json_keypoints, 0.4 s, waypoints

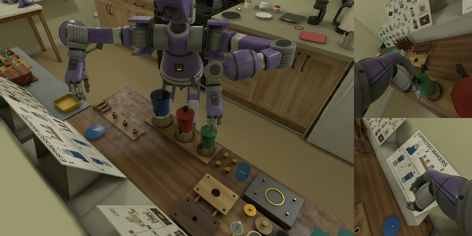R 459 -340 305, 0 0 -100, 100 0 0, 34, tips 15 23 124, 23 72 126, 6 72 125, -10 40 66. L 466 175 189, 0 3 -100, -99 -16 -1, 32, tips 15 -23 125, 24 -70 125, 6 -70 125, -10 -41 66. Base. Camera 1099 108 832, -71 -8 -70, -11 99 0
{"right": {"points": [459.8, -339.5, 424.5, 432.3, -340.1, 304.6, 486.4, -340.0, 304.4], "thumb": [15.1, 22.5, 124.1], "index": [23.3, 71.6, 125.6], "middle": [6.0, 71.7, 125.0], "ring": [-10.0, 40.5, 65.8]}, "left": {"points": [466.0, 170.9, 309.3, 440.7, 170.5, 189.3, 491.6, 178.7, 189.6], "thumb": [14.8, -23.2, 124.7], "index": [23.5, -69.6, 125.3], "middle": [6.4, -69.9, 125.0], "ring": [-9.9, -40.6, 65.6]}, "base": [0.0, 0.0, 0.000]}

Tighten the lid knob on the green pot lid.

{"right": {"points": [459.3, -339.4, 425.1, 432.0, -339.9, 305.2, 485.6, -339.8, 305.0], "thumb": [14.5, 22.0, 124.1], "index": [23.3, 71.7, 124.9], "middle": [6.0, 71.9, 125.2], "ring": [-10.2, 40.6, 65.3]}, "left": {"points": [465.7, 170.5, 308.6, 444.8, 171.5, 188.6, 486.1, 178.1, 188.8], "thumb": [14.8, -29.4, 124.7], "index": [23.5, -64.6, 125.3], "middle": [6.4, -65.9, 125.0], "ring": [-9.9, -40.6, 65.7]}, "base": [0.0, 0.1, 0.000]}
